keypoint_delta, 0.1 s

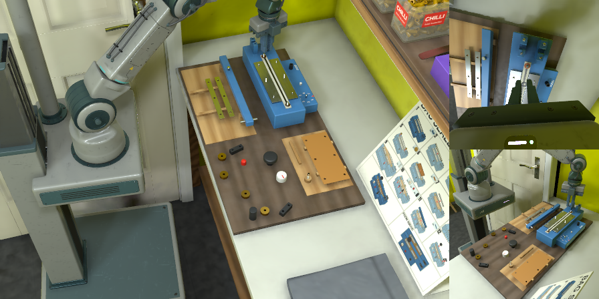R 128 1237 1484, -1 100 1, 85 0 53, 11. Camera 1383, 0 76 65, 100 0 0

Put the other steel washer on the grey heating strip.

R495522527508501505490501495
